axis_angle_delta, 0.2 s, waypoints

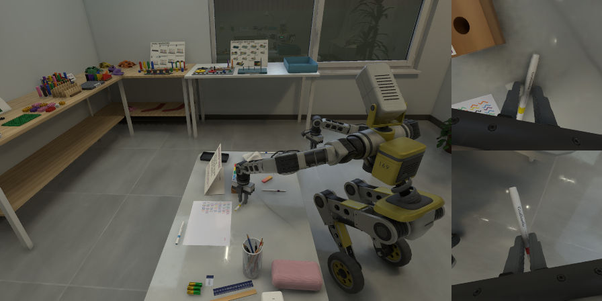R 500 -50 53, 0 0 -100, 100 2 0, 10. L 298 589 14, 0 0 -100, -85 -53 0, 22. Base. Camera -654 1092 919, 80 -35 -49, -42 -91 -4

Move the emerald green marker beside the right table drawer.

right position: 0.0 0.0 0.0; gripper: 0.0
left position: 0.0 0.0 0.6
base: 0.0 0.0 0.0
